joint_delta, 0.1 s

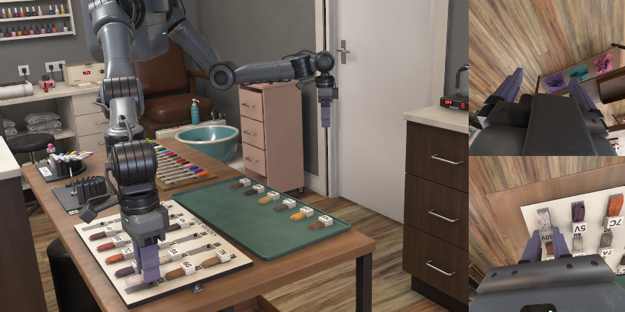R joints 23 46 60 37 -7 -87 -100, 270 -844 41, 0 0 -100, -61 79 0, 25. L joints 34 -3 -7 67 5 -101 3, 614 183 56, 0 0 -100, 0 -100 0, 94. Torso joints 545. Base. Camera 573 -1651 511, -15 94 -30, 99 14 -7

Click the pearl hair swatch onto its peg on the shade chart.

R499499500494500506500476 B500500500
